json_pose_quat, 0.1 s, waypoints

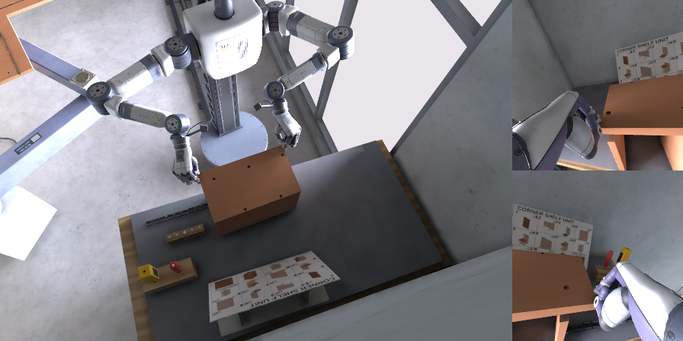R 567 -372 231, 44 15 -89, 77 -58 28, 0, tips 20 44 80, 17 47 124, 6 43 74, -10 40 66, -22 39 60. L 596 -20 233, 36 -29 -89, -91 -31 -27, 0, tips 21 -44 80, 17 -48 125, 6 -44 74, -10 -40 66, -22 -38 59. Base. Camera 1126 -418 1412, -38 20 -90, 46 89 0
{"right": {"position": [0.567, -0.372, 0.231], "rotation": [0.036, 0.856, 0.458, 0.235], "gripper": 0.000, "thumb": [0.020, 0.044, 0.080], "index": [0.017, 0.047, 0.124], "middle": [0.006, 0.043, 0.074], "ring": [-0.010, 0.040, 0.066], "little": [-0.022, 0.039, 0.060]}, "left": {"position": [0.596, -0.020, 0.233], "rotation": [0.006, 0.774, -0.588, 0.235], "gripper": 0.000, "thumb": [0.021, -0.044, 0.080], "index": [0.017, -0.048, 0.125], "middle": [0.006, -0.044, 0.074], "ring": [-0.010, -0.040, 0.066], "little": [-0.022, -0.038, 0.059]}, "base": [0.000, 0.000, 0.000]}

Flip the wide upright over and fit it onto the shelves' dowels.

{"right": {"position": [0.567, -0.359, 0.217], "rotation": [0.028, 0.850, 0.467, 0.243], "thumb": [0.021, 0.045, 0.080], "index": [0.022, 0.022, 0.110], "middle": [0.006, 0.043, 0.075]}, "left": {"position": [0.591, -0.031, 0.222], "rotation": [0.011, 0.767, -0.594, 0.242], "thumb": [0.021, -0.045, 0.080], "index": [0.020, -0.030, 0.116], "ring": [-0.010, -0.041, 0.067], "little": [-0.022, -0.039, 0.060]}, "base": [0.000, 0.000, 0.001]}
